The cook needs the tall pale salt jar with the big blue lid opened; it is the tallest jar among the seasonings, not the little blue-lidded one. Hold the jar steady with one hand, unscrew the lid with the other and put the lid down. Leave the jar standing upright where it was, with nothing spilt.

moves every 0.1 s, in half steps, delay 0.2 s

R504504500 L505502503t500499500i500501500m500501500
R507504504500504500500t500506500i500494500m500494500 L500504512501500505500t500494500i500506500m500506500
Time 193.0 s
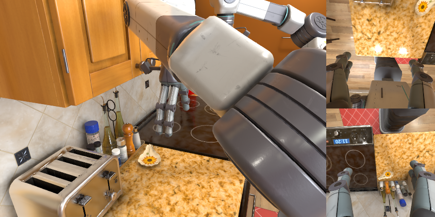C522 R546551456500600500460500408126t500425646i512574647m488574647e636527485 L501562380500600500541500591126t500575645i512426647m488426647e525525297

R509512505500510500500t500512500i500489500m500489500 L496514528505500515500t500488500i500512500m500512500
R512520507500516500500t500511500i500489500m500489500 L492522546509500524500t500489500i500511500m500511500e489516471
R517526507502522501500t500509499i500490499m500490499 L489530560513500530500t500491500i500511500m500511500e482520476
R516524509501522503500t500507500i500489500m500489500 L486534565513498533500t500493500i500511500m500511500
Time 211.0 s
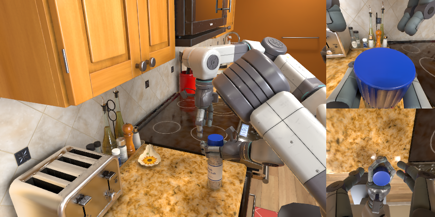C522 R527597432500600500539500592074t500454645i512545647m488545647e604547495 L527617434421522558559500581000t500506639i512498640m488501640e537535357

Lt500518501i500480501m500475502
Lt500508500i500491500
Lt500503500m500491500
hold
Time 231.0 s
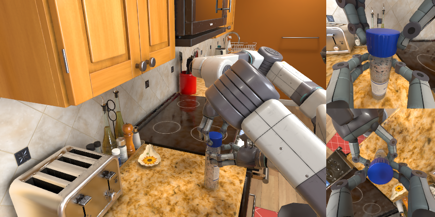C522 R536604427500600500414500448043t500468644i512528646m488530646e604557499 L536619427420520557558500581043t500530645i512470646m488470646e534540359

R502484504
R504464505
R507448511
R514446524500504500500e478474478
R527468554500512500500e505490499
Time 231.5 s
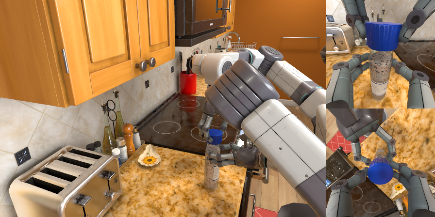C522 R536599427500600500414500448043t500468644i512528646m488530646e605554499 L536618427420520557558500581043t500530645i512470646m488470646e534540359

R541498586500518500500e530506512 L501506503
R546512600500520500500e542518519 L493496505i500534488m500533488
R545516599500522500500e542514515 L479486504498498499500
R538534582501522498500e537502507 L462472506500496500500
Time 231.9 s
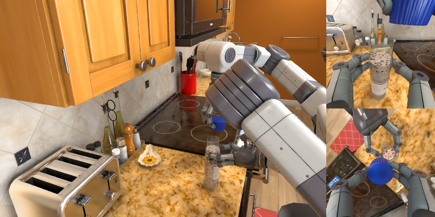C522 R542594440500600500410500457043t500468644i512528646m488530646e619559505 L536618427420520557558500581043t500530645i512470646m488470646e533539358

R529554558500522500500e522498501 L450462506500494500500
R517580531500522500500e498510503 L435460509500494500500
R507602511500522500500 L416458514500494500500
R503612499501522498500i500466487m500465487 L407464518500494500500
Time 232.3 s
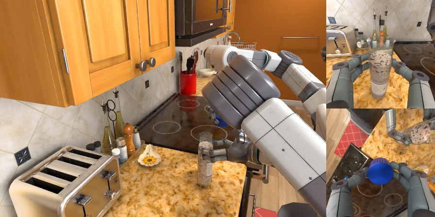C522 R549602456500600499404500473043t500468644i512528646m488530646e632566508 L527613427419521554556500583043t500530645i512469646m488470646e530535350

R501610498500522500500e459490495 L404466519500494500500
R501606498500520500500 L407468521501492503500
R504608498499520502500 L405468524501492503500
R505598499499518502500e447482493 L409476531501492503500e476502454
